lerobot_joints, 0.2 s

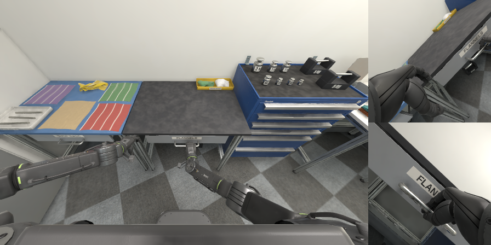R joints 21 3 -60 45 -86 -43 127, 550 -25 700, 64 4 -77, 77 5 64, 0, tips 13 36 103, 22 42 105, 5 35 101, -9 36 47, -18 35 43. L joints 45 71 -84 122 8 -46 77, 445 256 866, 14 -2 -99, -98 14 -14, 60, tips 13 -3 104, 20 -76 105, 6 -76 105, -9 -34 55, -18 -33 50. Torso joints 782. Base. Head 0 50. Camera 130 1 1448, 64 0 -77, 0 -100 0
{"right_j1.pos": 20.9, "right_j2.pos": 2.9, "right_j3.pos": -60.5, "right_j4.pos": 45.3, "right_j5.pos": -85.8, "right_j6.pos": -42.6, "right_j7.pos": 126.8, "right_grip.pos": 0, "right_thumb_x.pos": 13.3, "right_thumb_y.pos": 35.5, "right_thumb_z.pos": 103.3, "right_index_x.pos": 22.5, "right_index_y.pos": 41.6, "right_index_z.pos": 105.4, "right_middle_x.pos": 4.8, "right_middle_y.pos": 35.2, "right_middle_z.pos": 101.3, "right_ring_x.pos": -8.8, "right_ring_y.pos": 36.3, "right_ring_z.pos": 47.2, "right_little_x.pos": -18.3, "right_little_y.pos": 34.8, "right_little_z.pos": 42.7, "left_j1.pos": 44.5, "left_j2.pos": 71.2, "left_j3.pos": -83.7, "left_j4.pos": 122.1, "left_j5.pos": 8.3, "left_j6.pos": -45.8, "left_j7.pos": 77.0, "left_grip.pos": 75, "left_thumb_x.pos": 13.0, "left_thumb_y.pos": -2.9, "left_thumb_z.pos": 104.2, "left_index_x.pos": 20.0, "left_index_y.pos": -76.0, "left_index_z.pos": 105.3, "left_middle_x.pos": 5.5, "left_middle_y.pos": -76.0, "left_middle_z.pos": 105.0, "left_ring_x.pos": -8.6, "left_ring_y.pos": -34.2, "left_ring_z.pos": 55.0, "left_little_x.pos": -18.1, "left_little_y.pos": -32.7, "left_little_z.pos": 49.7, "t1.pos": 782.0, "forward.pos": 0.0, "left.pos": 0.0, "turn_left.pos": 0.0, "pan.pos": 0.0, "tilt.pos": 50.0}

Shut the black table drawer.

{"right_j1.pos": 21.7, "right_j2.pos": 2.2, "right_j3.pos": -60.6, "right_j4.pos": 43.8, "right_j5.pos": -86.0, "right_j6.pos": -42.2, "right_j7.pos": 127.3, "right_grip.pos": 0, "right_thumb_x.pos": 8.3, "right_thumb_y.pos": 57.6, "right_thumb_z.pos": 92.3, "right_index_x.pos": 18.3, "right_index_y.pos": 35.0, "right_index_z.pos": 102.8, "right_middle_x.pos": 4.1, "right_middle_y.pos": 31.5, "right_middle_z.pos": 98.3, "right_ring_x.pos": -8.9, "right_ring_y.pos": 36.5, "right_ring_z.pos": 47.1, "right_little_x.pos": -18.0, "right_little_y.pos": 34.8, "right_little_z.pos": 42.6, "left_j1.pos": 44.5, "left_j2.pos": 71.2, "left_j3.pos": -83.7, "left_j4.pos": 122.0, "left_j5.pos": 8.3, "left_j6.pos": -45.6, "left_j7.pos": 77.0, "left_grip.pos": 75, "left_thumb_x.pos": 12.7, "left_thumb_y.pos": -2.3, "left_thumb_z.pos": 104.5, "left_index_x.pos": 19.2, "left_index_y.pos": -75.9, "left_index_z.pos": 105.0, "left_middle_x.pos": 5.3, "left_middle_y.pos": -76.2, "left_middle_z.pos": 104.5, "left_ring_x.pos": -8.7, "left_ring_y.pos": -34.1, "left_ring_z.pos": 54.5, "left_little_x.pos": -17.4, "left_little_y.pos": -32.8, "left_little_z.pos": 49.0, "t1.pos": 782.2, "forward.pos": -0.1, "left.pos": 0.0, "turn_left.pos": 0.0, "pan.pos": -0.1, "tilt.pos": 50.0}
